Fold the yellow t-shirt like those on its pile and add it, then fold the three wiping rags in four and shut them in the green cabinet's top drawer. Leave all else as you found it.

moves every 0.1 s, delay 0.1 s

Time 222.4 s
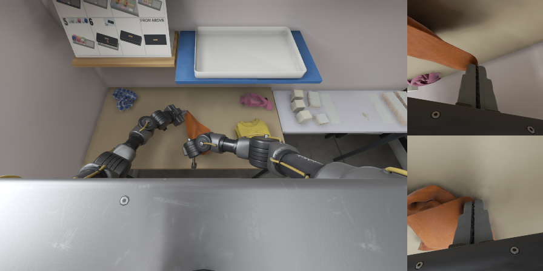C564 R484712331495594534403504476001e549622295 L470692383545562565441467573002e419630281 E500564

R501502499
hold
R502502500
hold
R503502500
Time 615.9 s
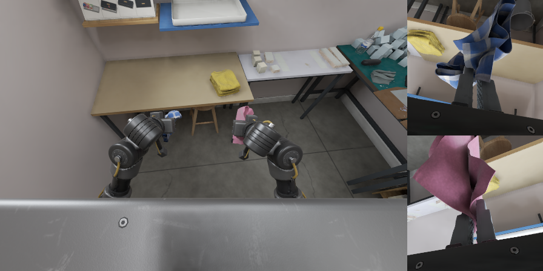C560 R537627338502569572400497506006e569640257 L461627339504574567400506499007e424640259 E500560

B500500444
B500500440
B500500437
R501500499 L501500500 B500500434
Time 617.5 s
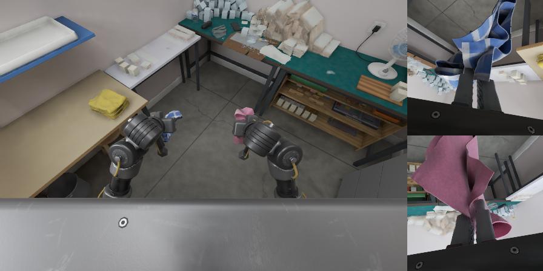C560 R537627338503570572400497506005e569640257 L461627339504574567400506499007e424640259 E500560

B500500408
B500500408
R501500499 B500500407
B500500407
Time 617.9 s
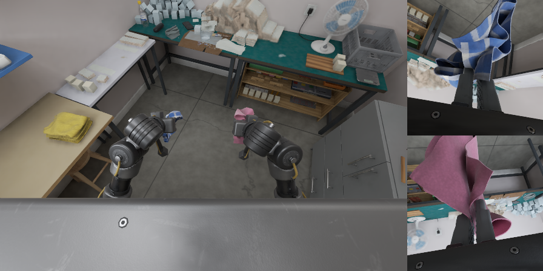C560 R537627338502570572400497506005e570640255 L461627339504574567400506499007e425639262 E500560

B500500406
B500500406
B500500405
B500500407
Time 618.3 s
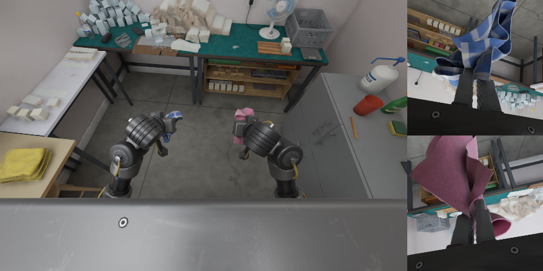C560 R537627338503570572400497506005e569640257 L461627339504574567400506499007e424639259 E500560

B500500406
B500500406
B500500407
B500500408
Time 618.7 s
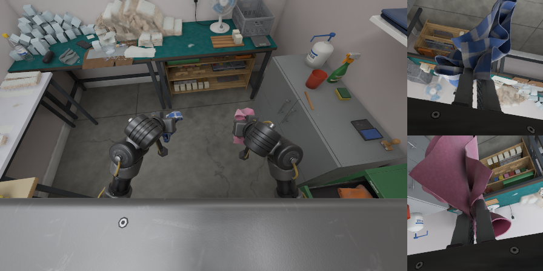C560 R537627338502570572400497506005e569640257 L461627339504574567400506499007e424639259 E500560

B500500409
B500500410
B500500412
B500500414
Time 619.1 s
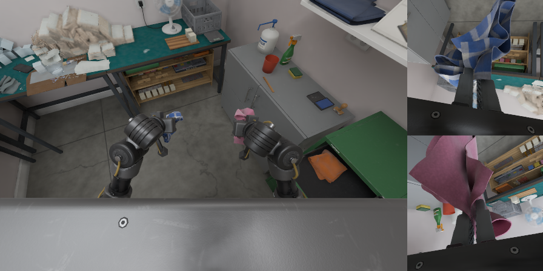C560 R537627338502570572400497506005e570640255 L461627339504574567400506499007e425639262 E500560

B500500415
B500500417
B500500419
B500500422
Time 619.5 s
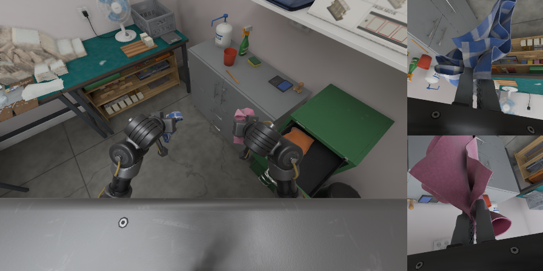C560 R537627338502570572400497506005e569640257 L461627339504574567400506500007e424639259 E500560

B500500425
R499500500 L499500499 B500500427
B500500430
B500500432
